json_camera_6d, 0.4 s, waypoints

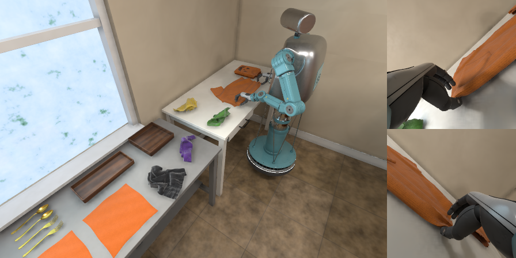R 636 -449 1912, -34 49 80, -72 -68 12, 34, tips 15 22 125, 21 71 125, 4 71 126. L 382 -225 1667, -34 49 80, 72 69 -12, 33, tips 15 -23 124, 21 -71 125, 4 -71 125. Base. Camera 1759, -4 -76 -65
{"right": {"position": [0.636, -0.449, 1.912], "rotation": [-0.605, 0.537, -0.587, -0.721, -0.683, 0.118], "gripper": 0.034, "thumb": [0.015, 0.022, 0.125], "index": [0.021, 0.071, 0.125], "middle": [0.004, 0.071, 0.126]}, "left": {"position": [0.382, -0.225, 1.667], "rotation": [0.607, -0.535, 0.588, 0.718, 0.686, -0.118], "gripper": 0.033, "thumb": [0.015, -0.023, 0.124], "index": [0.021, -0.071, 0.125], "middle": [0.004, -0.071, 0.125]}, "base": [0.000, 0.000, 0.000]}

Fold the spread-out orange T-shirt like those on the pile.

{"right": {"position": [0.646, -0.468, 1.886], "rotation": [-0.605, 0.535, -0.590, -0.738, -0.654, 0.164], "gripper": 0.039, "thumb": [0.015, 0.019, 0.125], "index": [0.021, 0.074, 0.125], "middle": [0.004, 0.075, 0.126]}, "left": {"position": [0.391, -0.244, 1.641], "rotation": [0.607, -0.535, 0.588, 0.737, 0.656, -0.164], "gripper": 0.040, "thumb": [0.015, -0.019, 0.124], "index": [0.021, -0.074, 0.125], "middle": [0.004, -0.074, 0.125]}, "base": [0.000, 0.000, 0.000]}
